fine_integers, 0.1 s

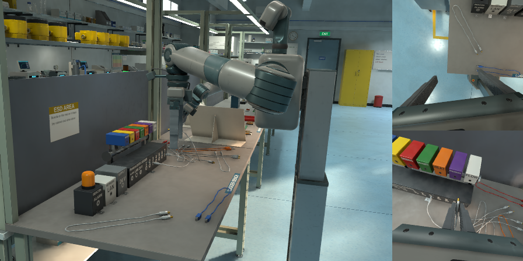R 602 -324 1008, 57 6 -82, 11 -99 0, 13. L 333 498 1148, 0 0 -100, 20 -98 0, 128. Base. Camera 20 1524 1405, 23 -95 -21, -97 -24 4
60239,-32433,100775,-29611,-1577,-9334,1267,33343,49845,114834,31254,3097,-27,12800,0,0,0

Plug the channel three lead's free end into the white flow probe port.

63189,-34611,101058,-29994,202,-9437,45,33375,49861,114826,31249,3097,-31,12800,22,0,3
